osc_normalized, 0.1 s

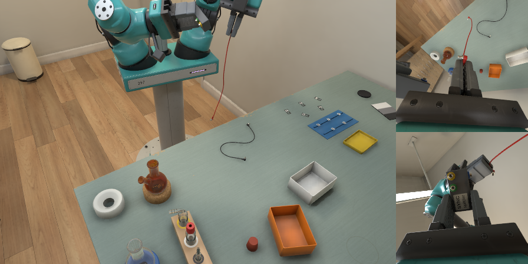R 605 -68 418, 49 85 19, -33 39 -86, 31. L 649 25 381, -1 -27 -96, 58 78 -22, 3. Camera 1284 -324 659, -70 27 -66, 37 93 -1

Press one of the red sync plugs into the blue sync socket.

[0.009, 0.064, -0.019, 0.059, 0.043, -0.031, 0.98, 0.003, 0.015, -0.013, -0.077, 0.044, 0.145, 0.99]
